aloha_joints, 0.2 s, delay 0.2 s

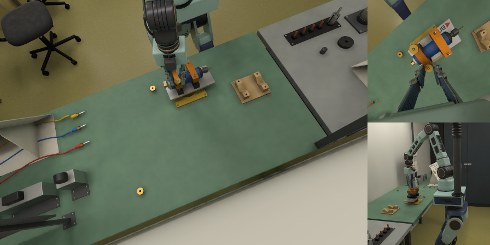R joints 30 16 10 118 -4 45 3, 410 -148 149, 0 0 -100, 36 93 0, 24. Torso joints 389. Base. Camera 832 -214 789, -37 4 -93, 36 93 -11
[0.518, 0.285, 0.168, 2.065, -0.068, 0.794, 0.058, 0.18, 0.389, 0.000, 0.000, 0.000]

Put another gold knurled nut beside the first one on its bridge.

[0.410, 0.284, 0.046, 2.064, -0.021, 0.794, 0.916, 0.00, 0.388, 0.000, 0.000, 0.000]
